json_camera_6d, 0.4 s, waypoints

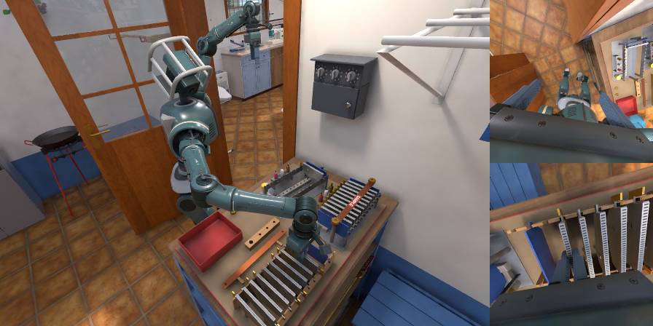R 186 302 753, 9 82 56, -73 43 -53, 8. L 50 -515 1144, 9 82 57, 14 55 -82, 110. Base. Camera 1683, -9 -82 -57
{"right": {"position": [0.186, 0.302, 0.753], "rotation": [0.677, 0.366, -0.639, -0.731, 0.435, -0.526], "gripper": 0.008}, "left": {"position": [0.050, -0.515, 1.144], "rotation": [0.986, -0.154, 0.066, 0.142, 0.554, -0.820], "gripper": 0.110}, "base": [0.000, 0.000, 0.000]}

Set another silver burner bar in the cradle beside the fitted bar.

{"right": {"position": [0.182, 0.229, 0.723], "rotation": [0.583, 0.416, -0.698, -0.808, 0.388, -0.444], "gripper": 0.000}, "left": {"position": [0.050, -0.515, 1.144], "rotation": [0.986, -0.155, 0.066, 0.142, 0.554, -0.820], "gripper": 0.110}, "base": [0.000, 0.000, 0.000]}
